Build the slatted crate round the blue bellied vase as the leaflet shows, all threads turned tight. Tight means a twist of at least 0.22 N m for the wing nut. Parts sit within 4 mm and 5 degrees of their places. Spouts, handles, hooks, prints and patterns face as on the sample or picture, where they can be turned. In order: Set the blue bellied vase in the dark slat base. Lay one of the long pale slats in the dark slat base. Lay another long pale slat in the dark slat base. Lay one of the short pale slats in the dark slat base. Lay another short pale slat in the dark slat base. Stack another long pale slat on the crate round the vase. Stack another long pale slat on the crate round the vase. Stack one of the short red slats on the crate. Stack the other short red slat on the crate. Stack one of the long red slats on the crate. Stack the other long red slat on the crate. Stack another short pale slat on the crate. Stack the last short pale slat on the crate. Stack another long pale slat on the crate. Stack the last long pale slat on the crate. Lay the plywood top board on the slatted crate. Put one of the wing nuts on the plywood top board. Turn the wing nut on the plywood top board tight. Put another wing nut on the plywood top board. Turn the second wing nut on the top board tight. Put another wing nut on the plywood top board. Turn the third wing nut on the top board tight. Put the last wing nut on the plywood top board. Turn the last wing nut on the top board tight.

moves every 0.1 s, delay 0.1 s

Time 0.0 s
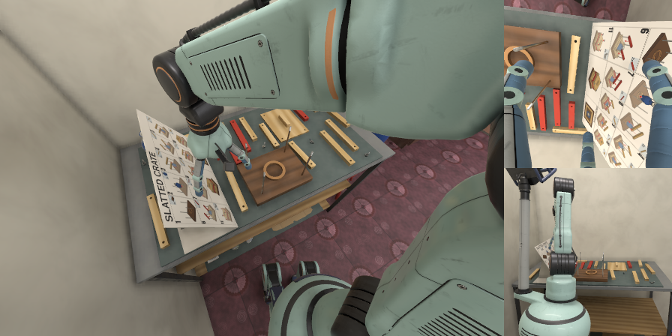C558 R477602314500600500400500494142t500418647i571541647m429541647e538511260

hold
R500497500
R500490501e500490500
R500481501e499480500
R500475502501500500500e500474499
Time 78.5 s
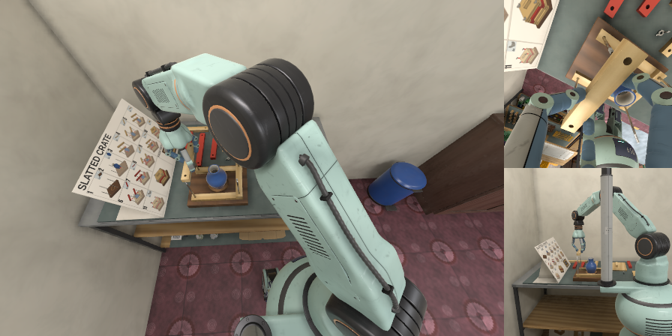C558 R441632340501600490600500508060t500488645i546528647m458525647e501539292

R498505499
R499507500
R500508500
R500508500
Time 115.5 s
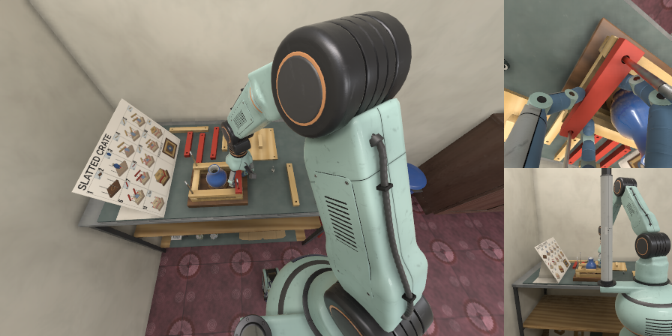C558 R487659341497600500400497493057t500487645i542526647m458525647e521529295

hold
hold
Rt500496499i507504500m493504500
hold
Ri507504500m493504500
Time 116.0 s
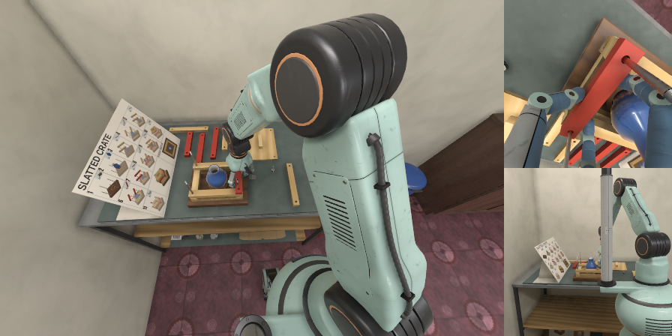C558 R487659342497600500400497493059t500487645i542526647m457526647e521530295

Rt500494501i506503500m494503500
Rt500496502i503501500m498501500
Ri501500500m499500500
Rt500499501
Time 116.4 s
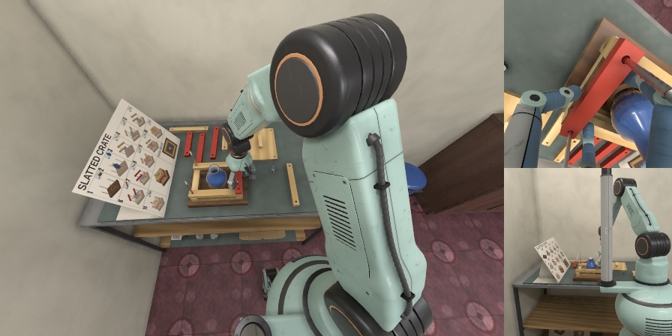C558 R487659342497600500400497493075t500481645i550530647m450530647e521530295

hold
Rt500499500
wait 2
R500486500
R500472500
R500461499
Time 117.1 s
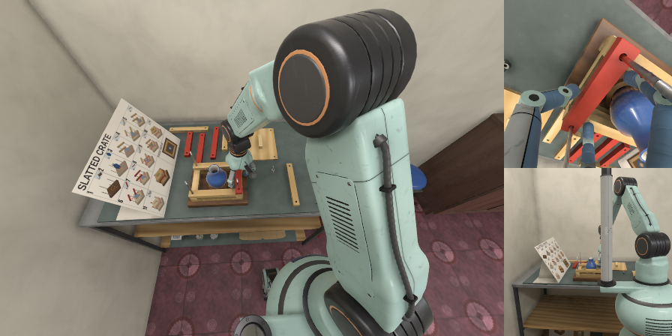C558 R487655342497600501400497493076t500479646i550530647m450530647e522528294

R499457499499502500500
R493455499499515500500
R488459500500529500500
R493470507500537500500
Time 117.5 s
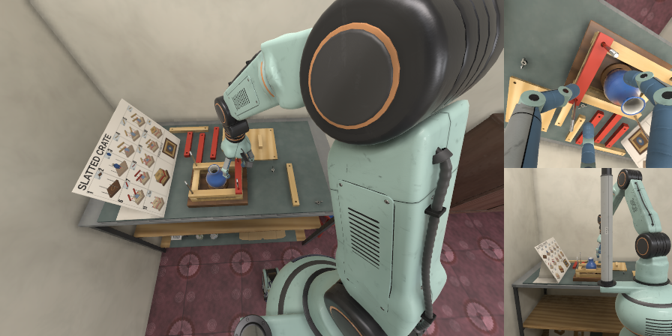C558 R485637341497600501400497509076t500479646i550530647m450530647e526521285

R504483517499540500500
R516492525499540500500
R524498529499540500500
R530502532500541500500
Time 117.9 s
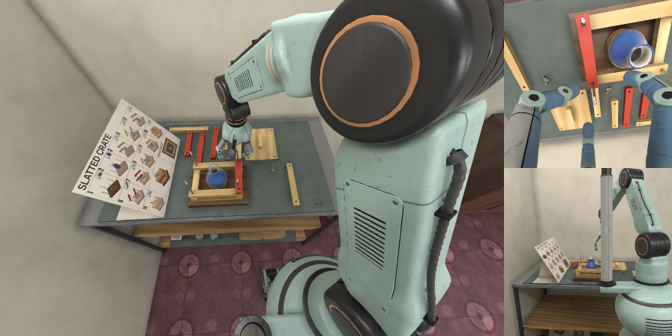C558 R489629349498600501423498564076t500479646i550530647m450530647e528520285

R533504534500540499500
R535506535500540499500
R537507536500541500500
R538508535500541500500
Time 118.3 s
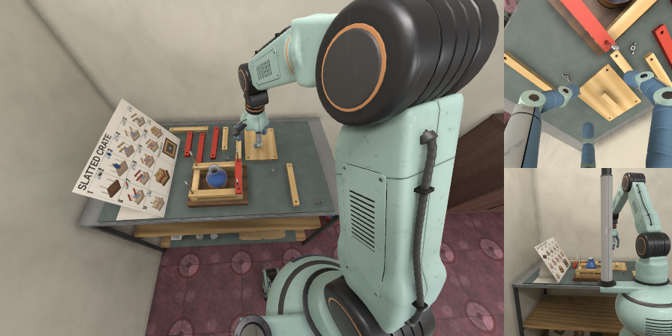C558 R504631364500600501475499597076t500479646i550530647m450530647e532524293

R538509535500541500500
R536509533500540500500
R535510533500541500500
R534511532500541499500
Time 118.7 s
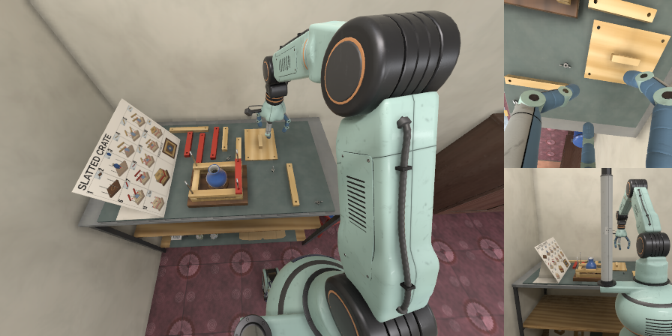C558 R520635380500600500537500593076t500479646i550530647m450530647e537531303

R533513532500540499500
R533516532501540500500
R534520533501541500500
R534523533500538500500
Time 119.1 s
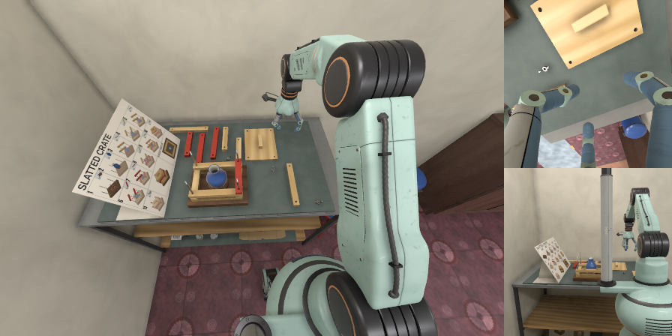C558 R535642394500600500584500554076t500479646i550530647m450530647e543541314

R532525533501534500500
R525523527501525500500
R518519519501516500500
R509511509501507500500
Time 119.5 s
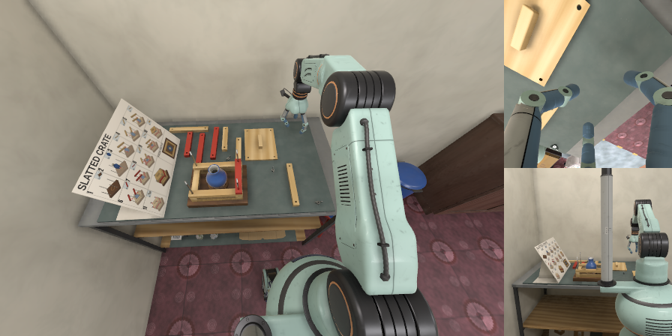C558 R547652406500600499599500511076t500479646i550530647m450530647e549558324

R503504503
hold
hold
hold
B500501500
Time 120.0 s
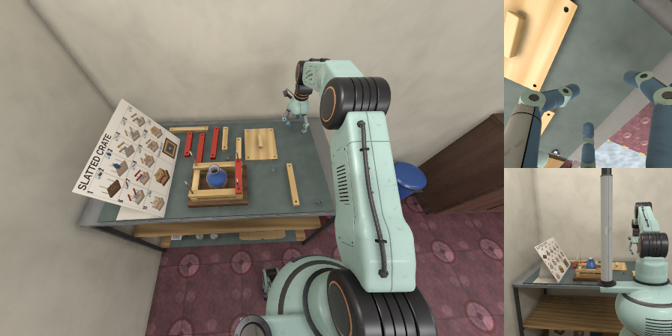C558 R549654408500600500600500508076t500479646i550530647m450530647e551562326

B500503500
B500506500
B500509500
B500512500
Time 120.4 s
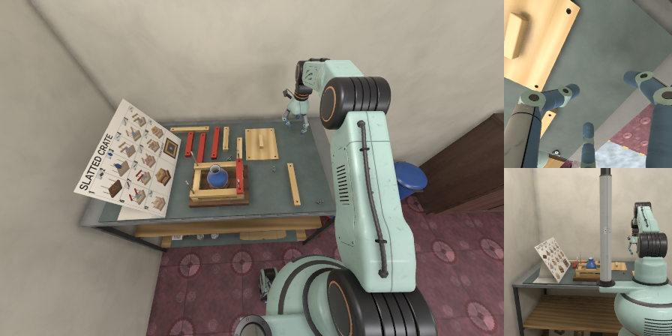C558 R549654408500600500600500508076t500479646i550530647m450530647e551561326

B500514500
B500517500
B500519500
B500521500
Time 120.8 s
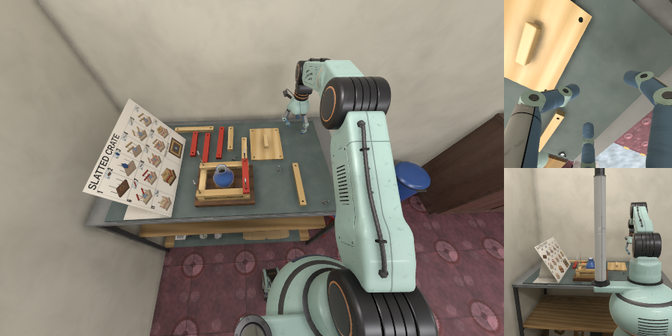C558 R549654408500600500600500508076t500479646i550530647m450530647e551561326

B499523500
B499525500
B500527500
B500529500
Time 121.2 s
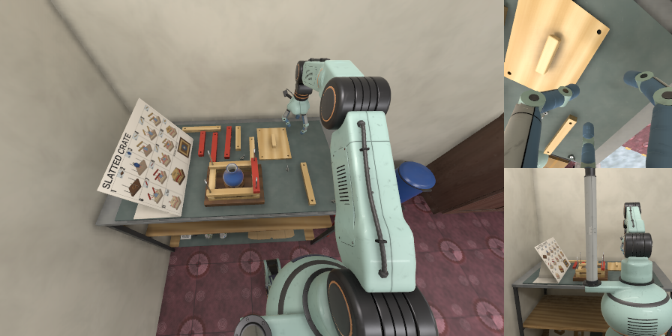C558 R549654408500600500600500508076t500479646i550530647m450530647e552561326

B500531500
B500532501
B500534501
B499535500
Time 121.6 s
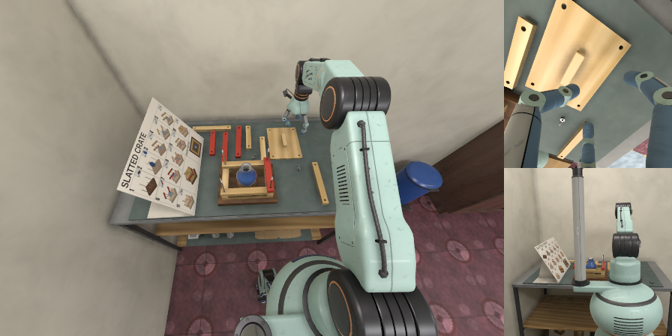C558 R549654408500600500600500508076t500479646i550530647m450530647e553561326

B499536500
B500538500
B500538500
B500538500
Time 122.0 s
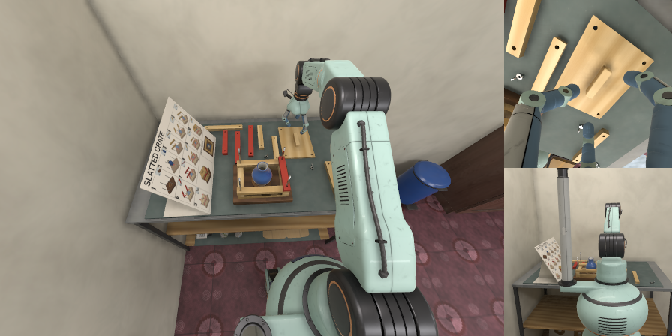C558 R549654408500600500600500508076t500479646i550530647m450530647e553561327

B500539500
B500540500
B499539500
B499539500
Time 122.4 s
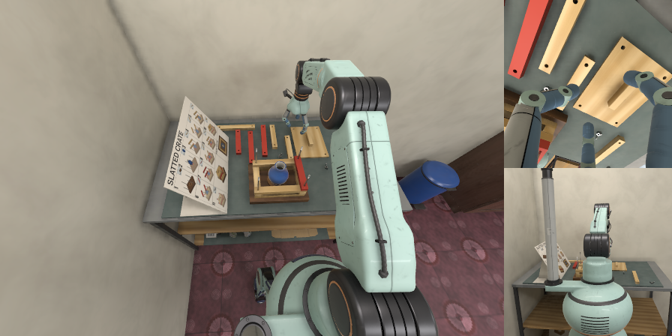C558 R549654408500600500600500508076t500479646i550530647m450530647e553561326

B500539500
B500539500
B500538501
B500537501
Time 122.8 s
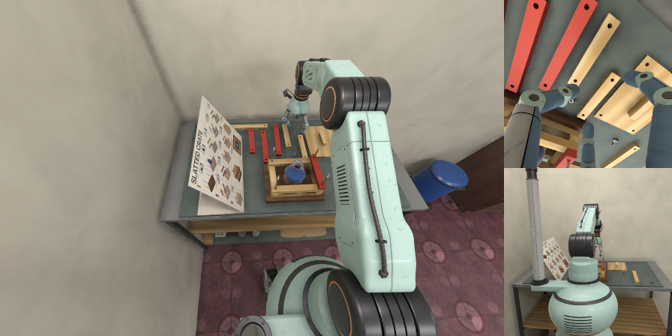C558 R549654408500600500600500508076t500479646i550530647m450530647e553561326

B499536500
B499536500
B500534500
B500533500
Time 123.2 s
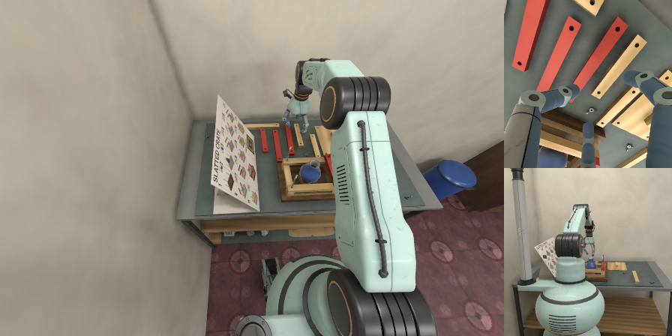C558 R549654408500600500600500508076t500479646i550530647m450530647e553561327

B500531500
B500530500
B500528500
B500526500
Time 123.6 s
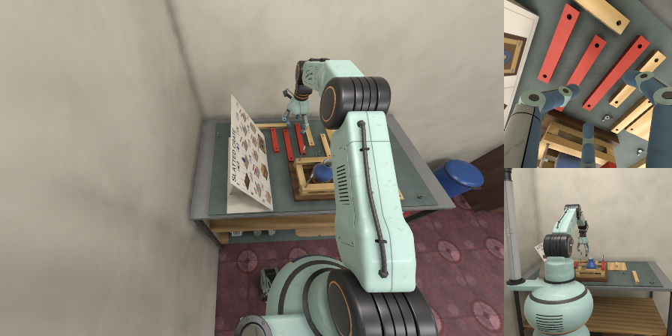C558 R549654408500600500600500508076t500479646i550530647m450530647e552561326

B500525500
B499522500
B499519500
B500517500
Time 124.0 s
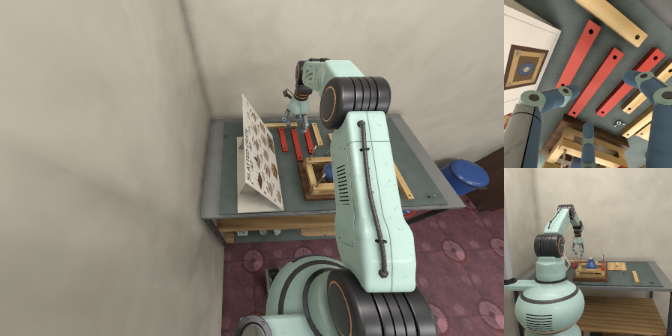C558 R549654408500600500600500508076t500479646i550530647m450530647e552561326

B500515500
B500512500
B500510500
B500508500
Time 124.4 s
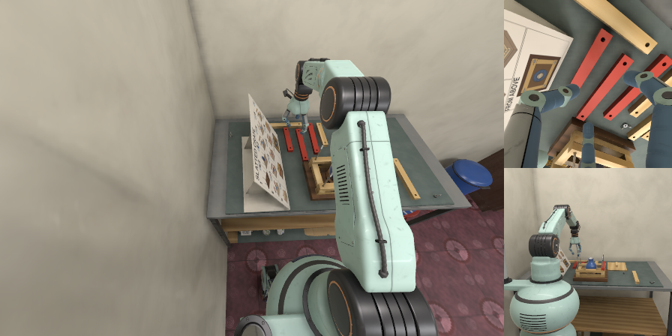C558 R549654408500600500600500508076t500479646i550530647m450530647e552561326

B500505500
hold
hold
R500511501
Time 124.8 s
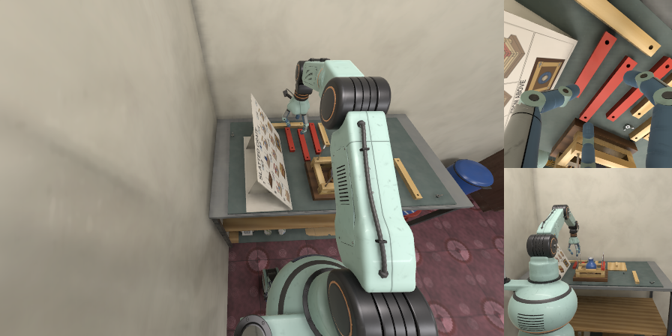C558 R549654408500600500600500508076t500479646i550530647m450530647e551561326

R499522502
R497531503
R498534503
R499531502
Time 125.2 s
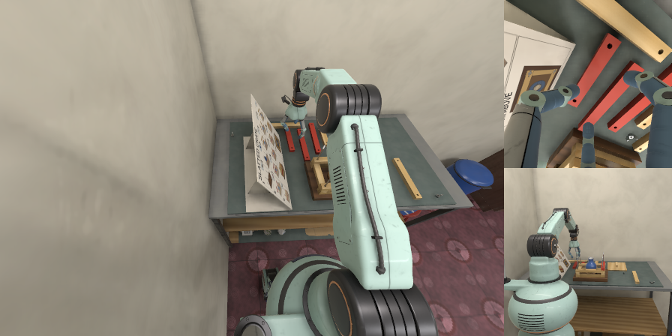C558 R548664409500600500600500508076t500479646i550530647m450530647e551567328

R499522502
R499512501
hold
hold
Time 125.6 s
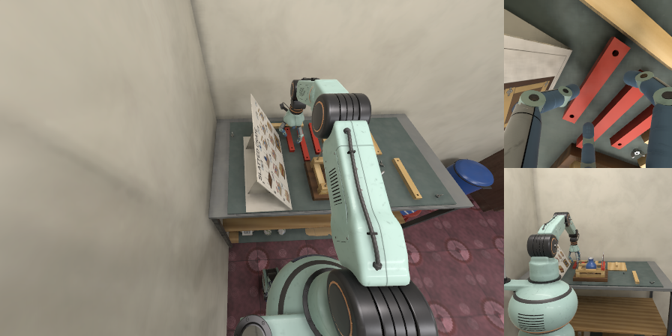C558 R548672410500600500600500508076t500479646i550530647m450530647e550573331

hold
R501508499
R501516499500501500500
R501518500
R500515501
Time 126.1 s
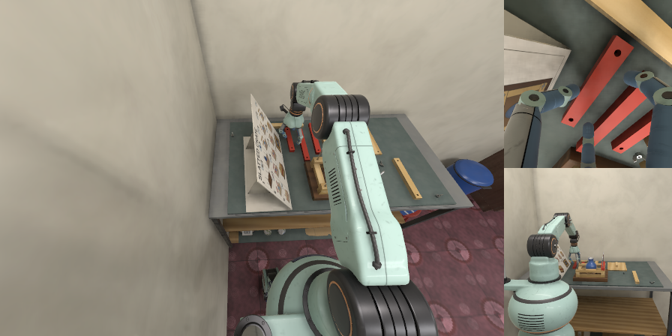C558 R548676409500600500600500507076t500479646i550530647m450530647e550575331

R500509500
hold
hold
Rt500504501i494495500m507496500
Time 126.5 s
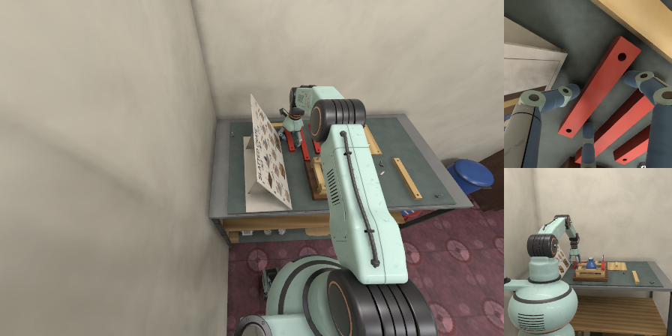C558 R548680409500600500600500507076t500479646i550530647m450530647e550578332

Rt500507499i493495500m507495500
Rt500508498i493495500m507495500
Rt500509497i493496500m507496500
Rt500508497i494496500m506496500
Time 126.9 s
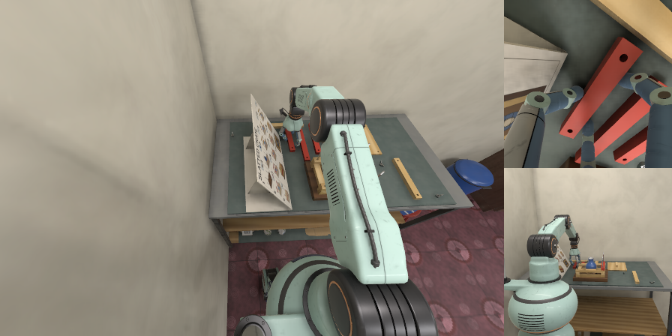C558 R548680409500600500600500507061t500485645i544525647m456525647e550578332

Rt500507498i493496500m507496500
Ri495495499m505495499
Rm503495499
Ri499495500m501495500
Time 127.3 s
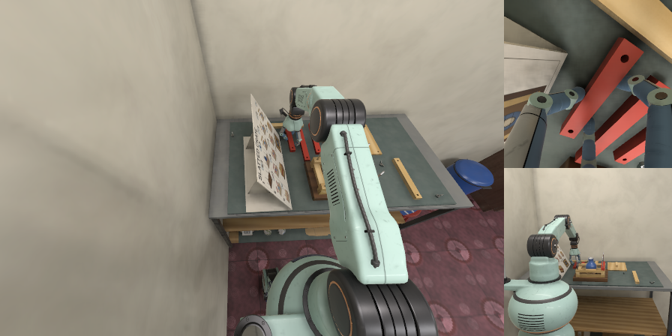C558 R548680409500600500600500507055t500487646i540525647m460525647e550578332

Ri501496500m499496500
Rm498496500
hold
R500498500
R500489500
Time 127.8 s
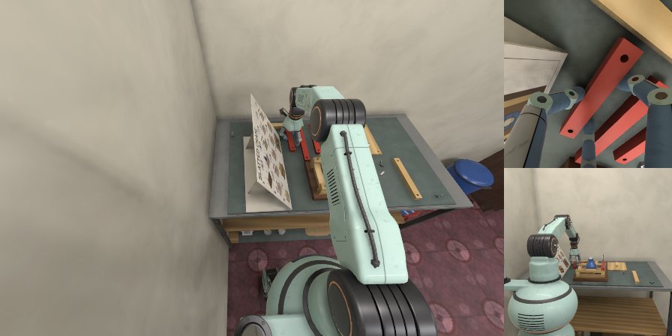C558 R548680409500600500600500507056t500487646i540525647m459525647e550578332

R500478499
R501466498
R502456496
R504449490
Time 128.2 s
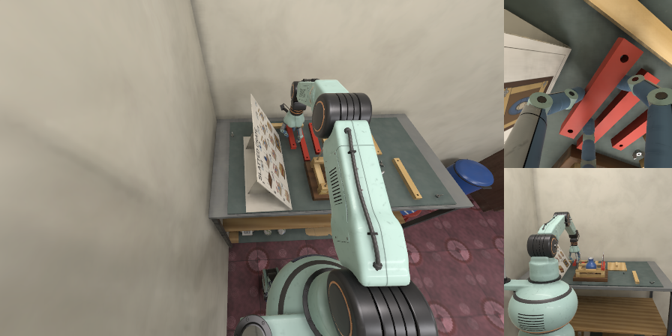C558 R548671409500600500600500507056t500487646i540525647m459525647e550571330

R507446483
R511448475
R515452468
R518459462
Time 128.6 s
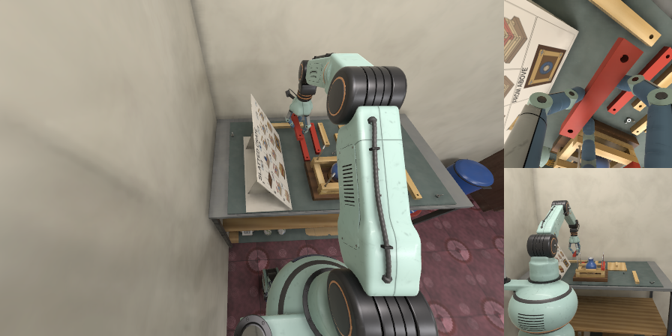C558 R551648402500600501600500507056t500487646i540525647m459525647e552552321

R520466458499501499500
R522472453
R523478450
R525485447
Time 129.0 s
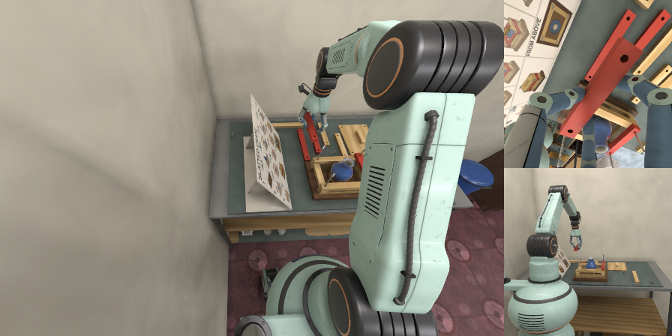C558 R560633384500600501600499506056t500487646i540525647m459525647e555532305

R525491448
R524497450499501500500
R521502454
R516507465
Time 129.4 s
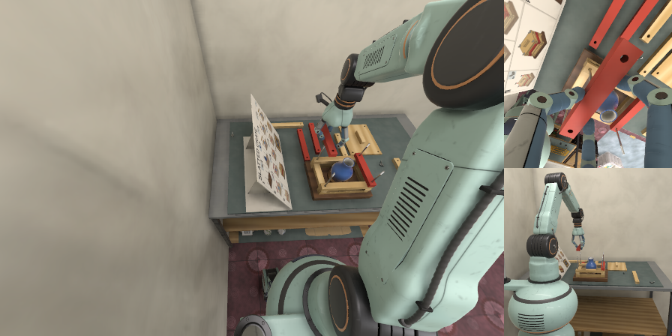C558 R570628362500600501600500506056t500487646i540525647m459525647e558519288

R511509477
R505507490
R502503497
hold
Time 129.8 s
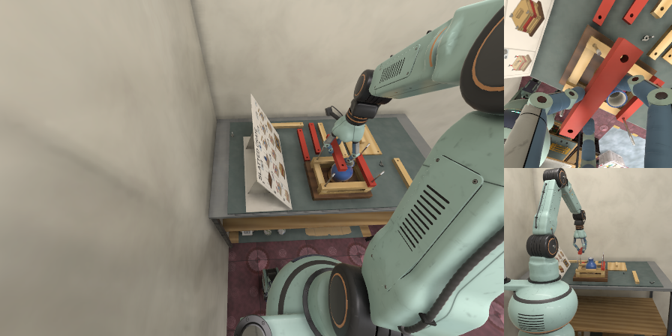C558 R575631351500600500600500506056t500487646i540525647m459525647e560516283

R500500500
R499500500
R495501497500500499500
R491503494
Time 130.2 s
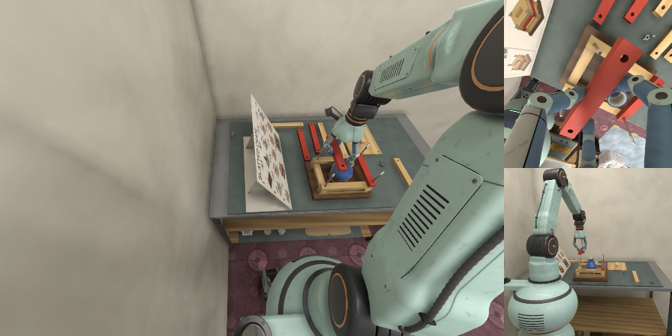C558 R575631350500600500600500505056t500487646i540525647m459525647e560516283

R489504493500500499500
R490504493500500499500
R495504496
R498505499
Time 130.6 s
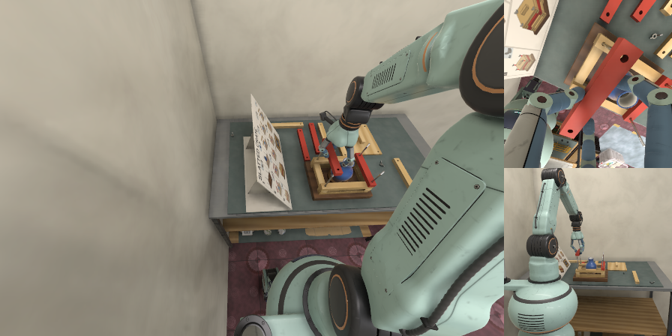C558 R571633347502600500600498505056t500487646i540525647m459525647e558515281

R500507500
R500507500
R500508500
R500508500
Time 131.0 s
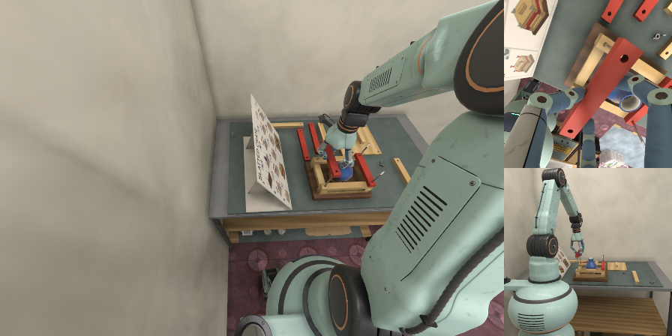C558 R571636347502600500600498505056t500487646i540525647m459525647e558515282

hold
hold
hold
R500511500501500500500
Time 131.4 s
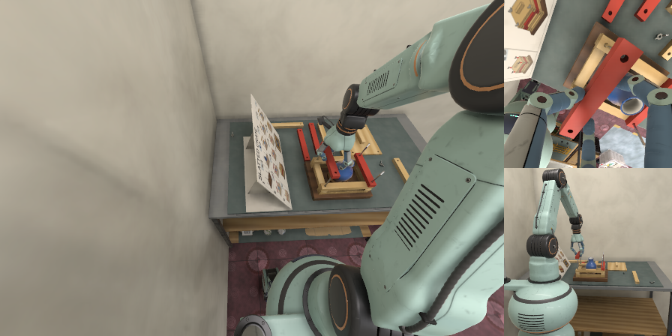C558 R571638347502600500600498505056t500487646i540525647m459525647e558516284

R500523500
R500529501
R500530501
R500529500
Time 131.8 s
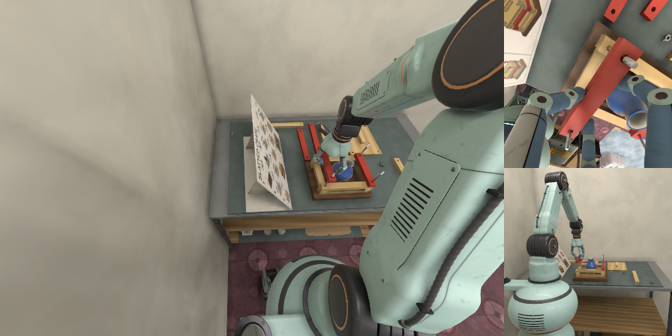C558 R571648347502600501600498505056t500487646i540525647m459525647e559519289

R500526499
R500520500
R500514500
hold
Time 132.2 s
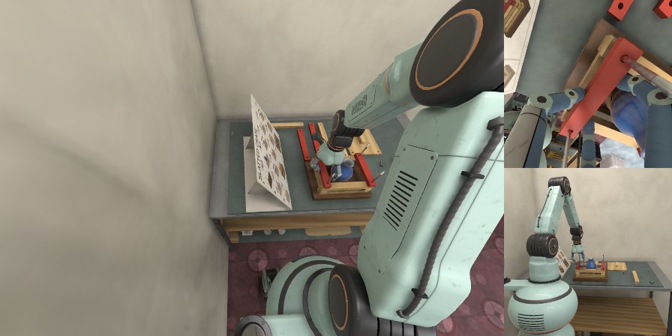C558 R571658347502600500600498505056t500487646i540525647m459525647e560524296

R500502500
hold
hold
Rt500496500i507504500m493504500
Rt500496499
